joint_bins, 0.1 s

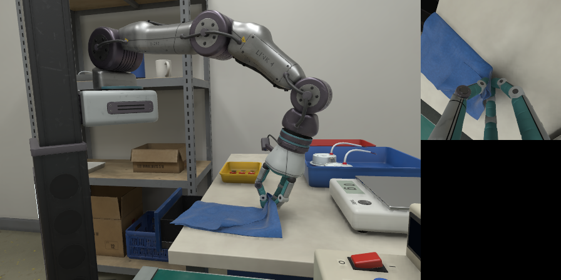R joints 63 84 48 68 -19, 244 -366 773, -15 30 -94, 69 -65 -32, 0, tips 0 -9 124, 6 3 124, -5 3 124. Torso joints 666. Camera -153 -757 987, 54 83 -14, 83 -55 -3

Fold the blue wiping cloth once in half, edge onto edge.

124 128 127 126 126 107 128 128 128 128 128 128 128 128 128 128
